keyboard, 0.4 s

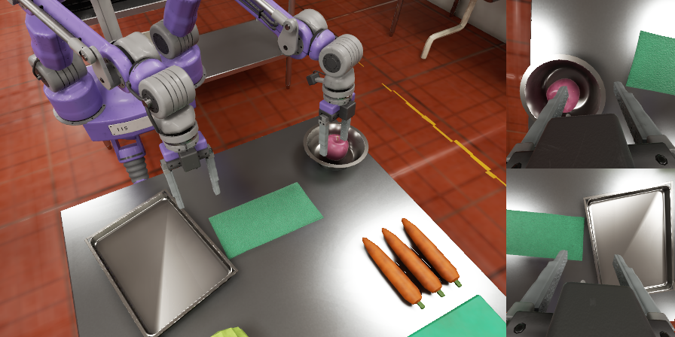R -137 596 432, 8 98 -18, -90 0 -43, 68. L 181 655 628, 6 99 -9, -75 -1 -66, 68. Camera 1576, -3 77 64, 100 4 0

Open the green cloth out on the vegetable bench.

R> d46 f66 s18 k6 l3 x16 L> a46 f24 s101 k9 e14 l7 x16
